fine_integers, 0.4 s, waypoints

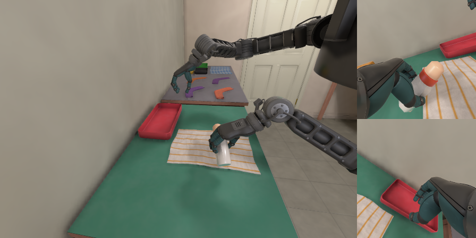R 644 -49 223, 0 0 -100, 100 0 0, 31, tips 15 24 124, 21 70 125, 4 71 125, -12 71 122. L 458 203 104, 24 -17 -96, -94 -31 -18, 43, tips 15 -16 124, 20 -75 125, 3 -74 126, -12 -73 121. Camera 508 703 487, 18 -86 -48, -98 -19 -4
64392,-4896,22276,-22206,-22211,44,3140,1509,2388,12426,2095,7004,12523,406,7053,12502,-1245,7062,12184,45763,20346,10352,-24931,18472,-4587,4320,1527,-1619,12430,2022,-7450,12500,348,-7428,12571,-1235,-7262,12134

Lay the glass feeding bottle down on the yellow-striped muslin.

67037,-2083,14213,-22289,-22124,-53,3166,1507,2371,12417,2092,7077,12500,407,6987,12547,-1248,7055,12187,47444,12673,8795,-21489,20096,1676,2864,1564,-4527,11727,2009,-5986,12186,406,-6386,12204,-1183,-6872,12048
